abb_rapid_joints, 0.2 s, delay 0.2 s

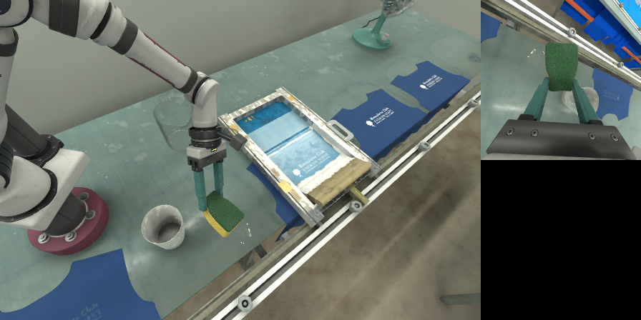R joints -32 33 107 159 -69 107, 367 72 132, 15 -56 -81, -52 -75 42, 44. Camera 444 -130 619, -5 56 -83, 99 15 5
MoveAbsJ [-32.2,32.9,107.2,158.8,-69.3,107.2], vmax, fine, tool0;
g_MoveTo 43.8;

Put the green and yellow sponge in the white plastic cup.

MoveAbsJ [-34.2,27.2,111.7,158.9,-76.1,80.5], vmax, fine, tool0;
g_MoveTo 42.1;
